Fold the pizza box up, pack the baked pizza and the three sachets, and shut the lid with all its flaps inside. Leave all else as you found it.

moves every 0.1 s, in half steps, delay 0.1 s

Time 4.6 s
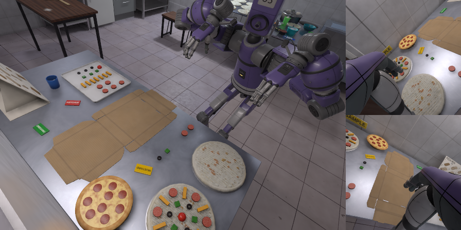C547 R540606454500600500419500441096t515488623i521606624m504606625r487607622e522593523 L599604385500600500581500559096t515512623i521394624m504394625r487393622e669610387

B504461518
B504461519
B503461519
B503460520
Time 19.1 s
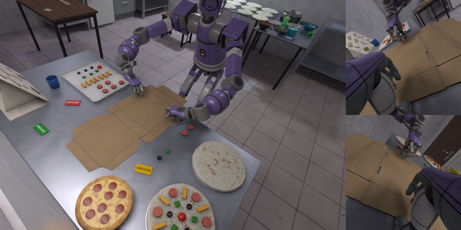C547 R468691464516597480562475426029t515516607i516577608m506544574r490540566e461641559 L522691419478597512584525452029t515485607i516423607m506457574r490460566e600645452

R518500487502498499500t501503499 L483502515500502500500
R518498487503498501500 L483500515499502498500t502495499
R516494488504500503500t501506498 L483496515498500496500
R516490488504500503500t501507498 L483492515498500496500t503492497
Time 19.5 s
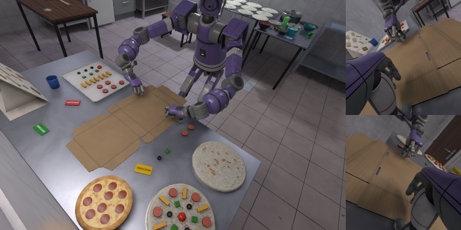C547 R468690463514598483563478426034t516511609i516577608m506544574r490540566e461639558 L521690420481598510585522452033t515489609i516423607m506457574r490460566e600644451

R518484487506500504500t501508497 L483486515497500495500t503491496
R520482486507500505500t501510495 L482484513497500493500t502490495
R524482484507500505500t502511494 L481482516496500491500t502489494
R525482483510500506500t502512493 L478484519495500489500t501488493
